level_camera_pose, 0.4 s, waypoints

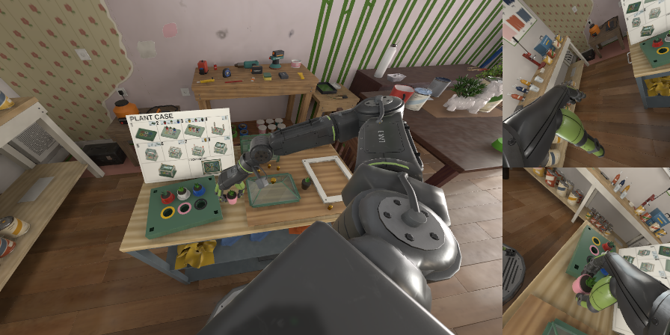R -69 521 333, 1 100 -1, -98 1 -18, 34, tips 15 22 124, 24 72 125, 7 72 125, -10 42 56, -22 42 51. L -493 281 -144, 0 100 0, 63 0 -78, 96, tips 15 12 123, 21 -106 124, 4 -106 125, -13 -107 122, -28 -104 102. Base. Head -39 48. Camera 625, 0 74 67, 100 0 0
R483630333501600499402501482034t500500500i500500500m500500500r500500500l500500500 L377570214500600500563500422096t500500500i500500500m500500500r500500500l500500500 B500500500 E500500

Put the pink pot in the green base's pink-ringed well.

R446634332500600500403500475020t501506499i500496499m500496499r500500501l501499501
